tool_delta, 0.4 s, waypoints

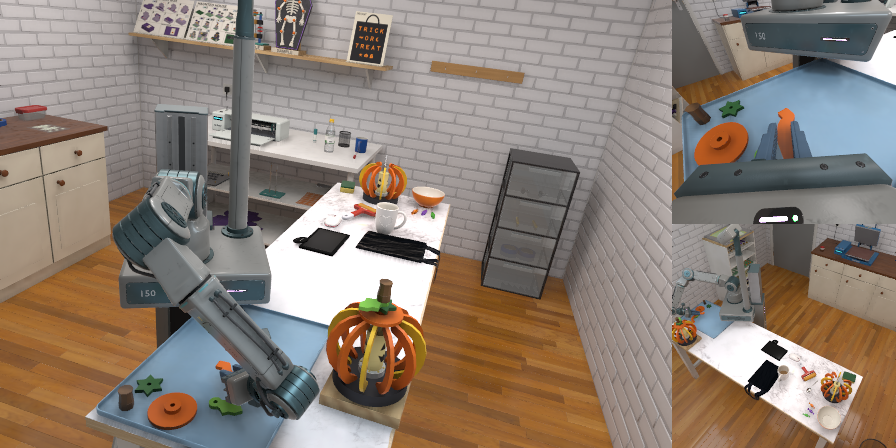R -139 677 801, -58 45 68, 75 -1 66, 19. Base. Camera 738, 4 38 92, 99 -11 0

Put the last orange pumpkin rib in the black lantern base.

R539451490536484468481 B500500500
